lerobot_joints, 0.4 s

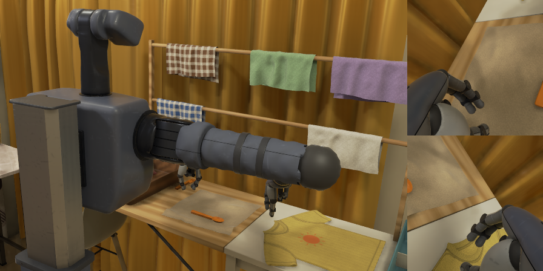R joints 72 92 -93 120 75 -35 7, 430 -370 103, 0 0 -100, 90 43 0, 30, tips 15 24 124, 24 69 125, 6 69 125, -10 40 66, -21 39 60. L joints 73 27 -93 102 48 -54 43, 516 -20 72, 0 1 -100, -73 69 1, 22, tips 15 -28 125, 23 -65 126, 6 -65 125, -10 -41 66, -21 -39 59. Torso joints 701. Base. Camera -715 -689 680, 86 43 -28, 46 -89 4
{"right_j1.pos": 71.9, "right_j2.pos": 92.2, "right_j3.pos": -92.7, "right_j4.pos": 120.2, "right_j5.pos": 75.1, "right_j6.pos": -35.0, "right_j7.pos": 7.2, "right_grip.pos": 31, "right_thumb_x.pos": 15.2, "right_thumb_y.pos": 24.3, "right_thumb_z.pos": 124.3, "right_index_x.pos": 23.7, "right_index_y.pos": 69.0, "right_index_z.pos": 125.4, "right_middle_x.pos": 6.3, "right_middle_y.pos": 69.1, "right_middle_z.pos": 125.1, "right_ring_x.pos": -9.8, "right_ring_y.pos": 39.9, "right_ring_z.pos": 66.0, "right_little_x.pos": -21.2, "right_little_y.pos": 38.8, "right_little_z.pos": 59.8, "left_j1.pos": 73.2, "left_j2.pos": 26.5, "left_j3.pos": -93.2, "left_j4.pos": 101.8, "left_j5.pos": 48.4, "left_j6.pos": -53.9, "left_j7.pos": 42.9, "left_grip.pos": 22, "left_thumb_x.pos": 15.3, "left_thumb_y.pos": -28.5, "left_thumb_z.pos": 124.9, "left_index_x.pos": 23.3, "left_index_y.pos": -64.9, "left_index_z.pos": 125.7, "left_middle_x.pos": 6.2, "left_middle_y.pos": -65.2, "left_middle_z.pos": 125.4, "left_ring_x.pos": -10.1, "left_ring_y.pos": -40.5, "left_ring_z.pos": 65.8, "left_little_x.pos": -21.4, "left_little_y.pos": -38.8, "left_little_z.pos": 59.3, "t1.pos": 701.1, "forward.pos": 0.0, "left.pos": 0.0, "turn_left.pos": 0.0}

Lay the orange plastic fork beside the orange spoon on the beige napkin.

{"right_j1.pos": 71.9, "right_j2.pos": 92.2, "right_j3.pos": -92.7, "right_j4.pos": 120.2, "right_j5.pos": 75.1, "right_j6.pos": -35.0, "right_j7.pos": 7.2, "right_grip.pos": 31, "right_thumb_x.pos": 15.2, "right_thumb_y.pos": 24.2, "right_thumb_z.pos": 124.3, "right_index_x.pos": 23.7, "right_index_y.pos": 69.0, "right_index_z.pos": 125.4, "right_middle_x.pos": 6.3, "right_middle_y.pos": 69.7, "right_middle_z.pos": 125.2, "right_ring_x.pos": -9.7, "right_ring_y.pos": 40.1, "right_ring_z.pos": 65.4, "right_little_x.pos": -20.9, "right_little_y.pos": 38.7, "right_little_z.pos": 59.8, "left_j1.pos": 76.2, "left_j2.pos": 29.2, "left_j3.pos": -95.2, "left_j4.pos": 93.8, "left_j5.pos": 66.1, "left_j6.pos": -43.2, "left_j7.pos": 15.4, "left_grip.pos": 22, "left_thumb_x.pos": 15.5, "left_thumb_y.pos": -28.6, "left_thumb_z.pos": 124.9, "left_index_x.pos": 23.2, "left_index_y.pos": -64.8, "left_index_z.pos": 125.7, "left_middle_x.pos": 6.2, "left_middle_y.pos": -65.1, "left_middle_z.pos": 125.4, "left_ring_x.pos": -10.2, "left_ring_y.pos": -40.6, "left_ring_z.pos": 66.0, "left_little_x.pos": -21.1, "left_little_y.pos": -38.8, "left_little_z.pos": 59.3, "t1.pos": 701.1, "forward.pos": 0.0, "left.pos": 0.0, "turn_left.pos": 0.0}
